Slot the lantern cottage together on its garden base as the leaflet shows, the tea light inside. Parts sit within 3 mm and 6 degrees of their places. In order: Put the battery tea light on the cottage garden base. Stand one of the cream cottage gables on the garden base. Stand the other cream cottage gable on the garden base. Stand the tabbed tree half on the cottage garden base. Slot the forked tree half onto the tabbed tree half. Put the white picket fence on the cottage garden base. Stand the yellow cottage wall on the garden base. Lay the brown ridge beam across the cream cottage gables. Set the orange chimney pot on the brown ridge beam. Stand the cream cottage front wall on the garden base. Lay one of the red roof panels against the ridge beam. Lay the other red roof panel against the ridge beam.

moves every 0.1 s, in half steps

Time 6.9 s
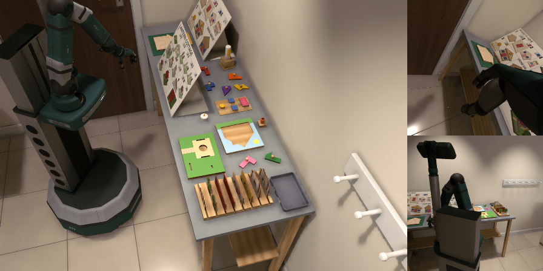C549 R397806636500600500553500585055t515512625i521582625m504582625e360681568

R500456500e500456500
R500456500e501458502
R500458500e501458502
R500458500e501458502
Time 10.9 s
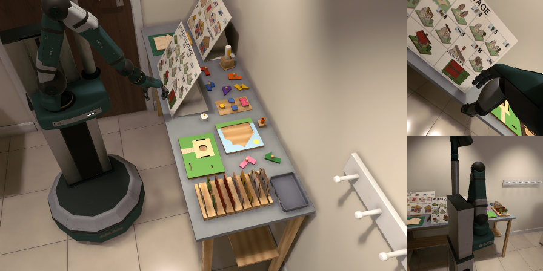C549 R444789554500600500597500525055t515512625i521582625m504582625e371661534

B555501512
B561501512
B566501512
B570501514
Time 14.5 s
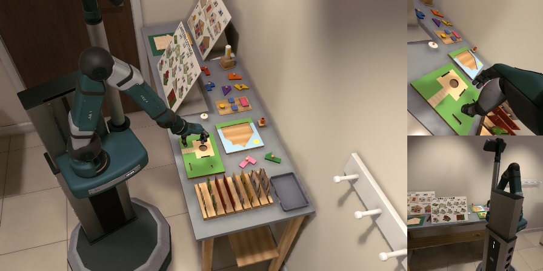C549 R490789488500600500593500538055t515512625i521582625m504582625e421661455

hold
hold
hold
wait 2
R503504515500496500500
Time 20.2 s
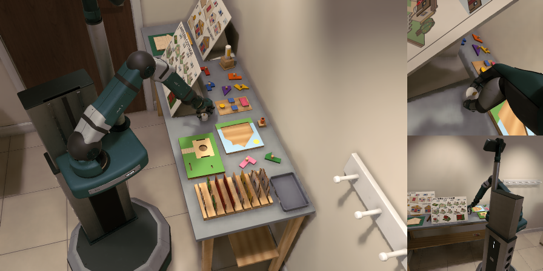C549 R501814553500600500572500570031t515522625i521568625m504568625e445692493

R498460496
R499456489500502500500
R500458459500506500500
R499464425499510502500
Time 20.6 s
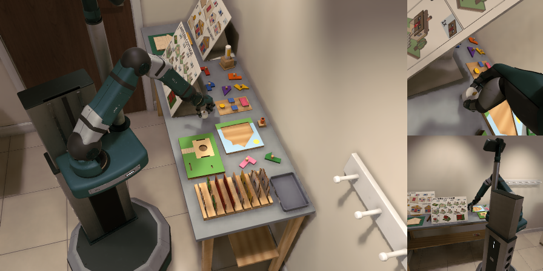C549 R501806547500600500574500568031t515522625i521568625m504568625e442686489

R498474403499514502500
R497486395500516500500t501510498
R498496391500518500500
R499502389499518502500
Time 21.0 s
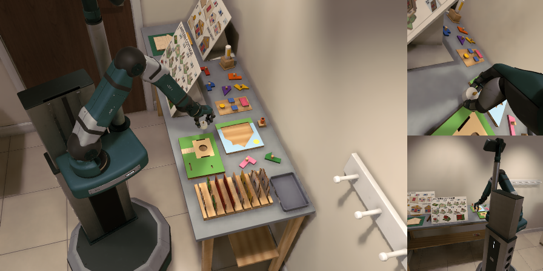C549 R500803526500600500581500558030t515522625i521568625m504568625e440677478

R501510393499518502500
R500516400500518500500
R501522416500516500500
R500522436497512500500
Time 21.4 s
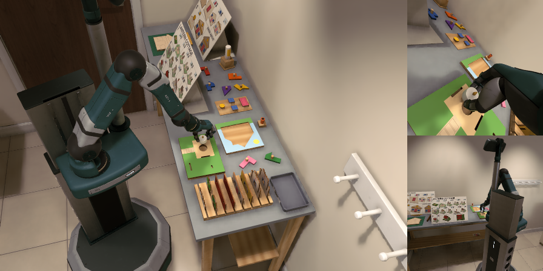C549 R499807507500600501588500548030t515522625i521568625m504568625e441675471

R501518457497508500500
R503510474
R501504486
hold
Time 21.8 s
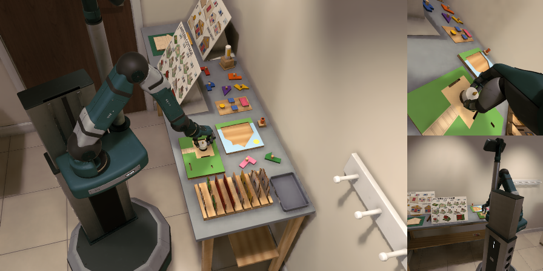C549 R500809503500600500589500546030t515522625i521568625m504568625e443676470

hold
hold
Ri500495499
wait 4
Ri500496499
hold
hold
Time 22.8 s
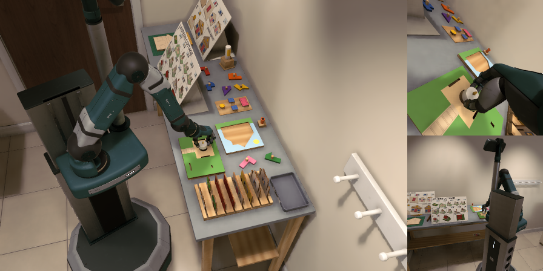C549 R500809503500600500589501546030t515523625i521569625m504568625e443676469

hold
R502504501502502501500
R502508501500504503500
R502510501
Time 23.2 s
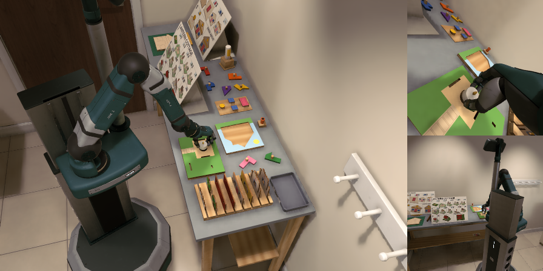C549 R500810503498600500589502545030t515523624i521569625m504568625e444676470

R502508501500502503500
hold
hold
R500500500
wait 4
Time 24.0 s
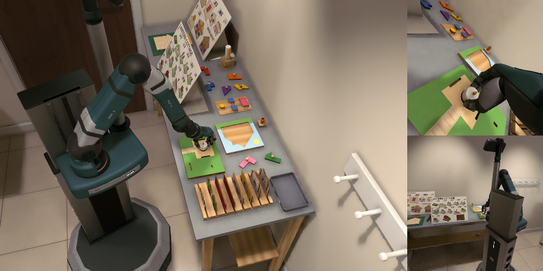C549 R500811503497600500590502544030t515523624i521569625m504568625e445677470

R498500499501500498500
R498502499
R498504499
R500506500
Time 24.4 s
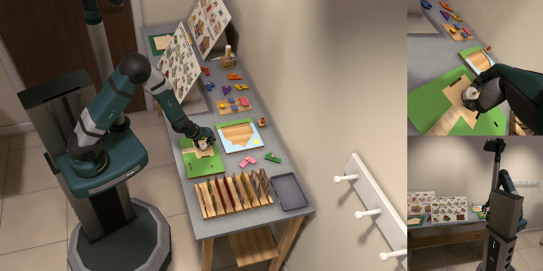C549 R500811503498600501590501544030t515523624i521569625m504568625e445678470

R500506500
R500506500
R500508500
R500510500
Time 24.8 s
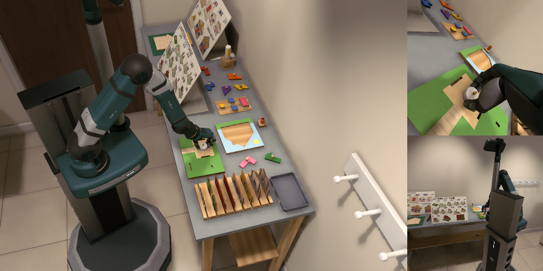C549 R500813503498600501590502544030t515523624i521569625m504568625e446679471

R500508500
hold
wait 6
Rt501505499i500498499m500498499
Rt500499500i500499500m500499500
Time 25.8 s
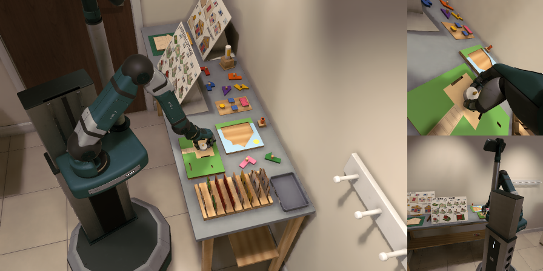C549 R500814503498600501590501544031t516523625i522569625m504568625e447679471

Rt500498500i500502500m500502500
Rt500496500i500504500m500505500
Rt500493500i500510500m500511500
Rt500494500i500510500m500509500
